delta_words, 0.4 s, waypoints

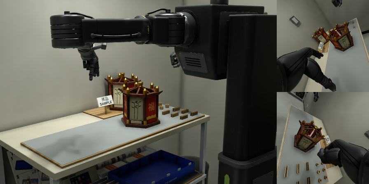R 194 244 1633, 0 100 0, -100 0 -5, 0, tips 29 54 85, 18 36 54, 5 34 54, -8 32 50, -19 32 46. L -182 222 1293, 0 100 0, -9 0 -100, 81, tips 13 11 103, 20 -87 105, 5 -90 106, -8 -34 56, -18 -33 50. Base. Camera 507, 0 22 98, 100 0 0

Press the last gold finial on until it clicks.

R right 17 up 2 away 22 ccw 2t500500500i500500500m500500500r500500500l500500500 L right 0t500500500i500498500m500500500r500499500l500500500 B500500500
